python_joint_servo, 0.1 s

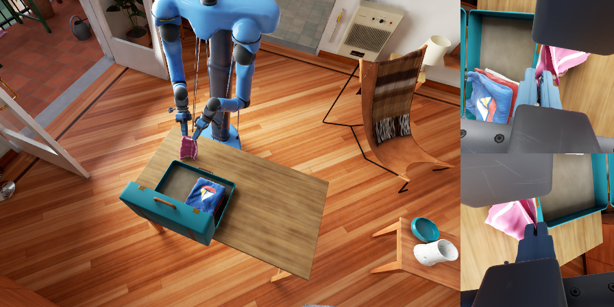R joints -36 -5 134 -5 -90 -62, 426 16 196, 56 31 -77, 81 1 59, 2. L joints -18 -11 141 5 -91 -75, 426 82 198, 57 -28 -78, -81 0 -59, 7. Torso joints 674. Base. Camera 1097 530 1310, -50 -17 -85, -39 92 4
right.servo_j([-0.633, -0.081, 2.346, -0.080, -1.577, -1.075])
right.gripper.move(0.002)
left.servo_j([-0.313, -0.197, 2.469, 0.091, -1.595, -1.316])
left.gripper.move(0.007)
torso.move(0.674)
base.move(0.000, 0.000, 0.000)

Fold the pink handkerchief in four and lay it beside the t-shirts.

right.servo_j([-0.609, -0.002, 2.337, -0.090, -1.595, -1.118])
right.gripper.move(0.000)
left.servo_j([-0.278, -0.115, 2.466, 0.102, -1.621, -1.351])
left.gripper.move(0.006)
